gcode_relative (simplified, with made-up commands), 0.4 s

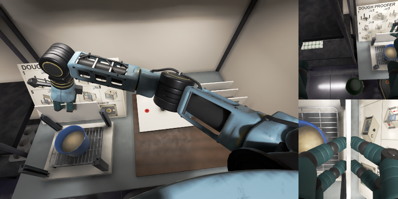R 498 168 215, 12 33 -94, 97 -25 4, 0, tips 18 -7 130, 19 8 131, -19 7 131, -19 -8 131. L 330 465 658, 72 -12 -68, -28 -95 -13, 112, tips 19 66 131, 19 -66 131, -19 -66 131, -19 66 131. Base. Head -20 54. Camera 122 -21 656, 55 -20 -81, -34 -94 0

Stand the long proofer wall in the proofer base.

T1 G91 G1 X-0.2 Y-0.2 Z-36.8
